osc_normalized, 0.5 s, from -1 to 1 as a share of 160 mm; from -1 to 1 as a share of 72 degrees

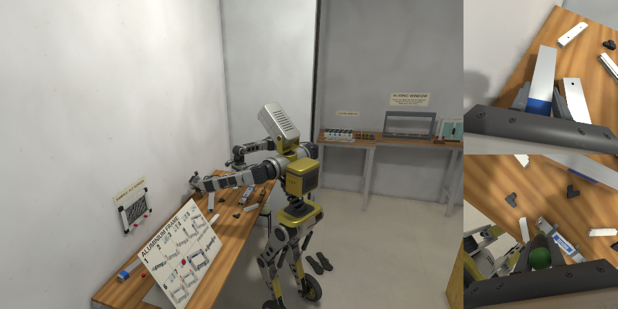R 334 131 196, 0 0 -100, 100 -5 0, 28. L 652 246 39, 47 -52 -71, -74 -67 0, 39. Base. Camera -946 1119 1061, 74 -54 -39, -61 -79 -6

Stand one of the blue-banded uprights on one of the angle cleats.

[0.000, 0.001, 0.036, 0.000, 0.000, 0.000, 1.00, 0.001, 0.000, 0.021, 0.000, 0.000, 0.000, 0.48, 0.000, 0.000, 0.000]
